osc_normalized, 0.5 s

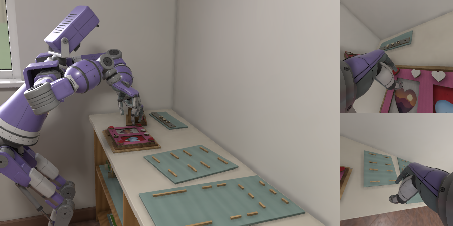R 401 -360 252, 0 0 -100, 94 -34 0, 27, tips 15 18 125, 15 76 126, 6 43 74, -10 40 66. L 487 44 78, -3 5 -100, -69 -72 -1, 22, tips 15 -21 125, 16 -72 126, 7 -44 74, -10 -40 66. Base. Camera 241 -1713 661, 23 93 -29, 97 -23 4

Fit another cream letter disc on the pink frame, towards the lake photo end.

[0.000, 0.000, 0.000, 0.000, 0.000, 0.000, 0.43, 0.000, 0.000, 0.000, 0.000, 0.000, 0.000, 0.000, 0.000, 0.000, 0.000, 0.000, 0.000, 0.538, 0.501, 0.003, -0.030, -0.014, -0.147, 0.54, 0.000, 0.000, 0.000, 0.000, 0.000, 0.000, 0.000, 0.000, 0.000, 0.000, 0.000, 0.000, 0.000, 0.000, 0.000]
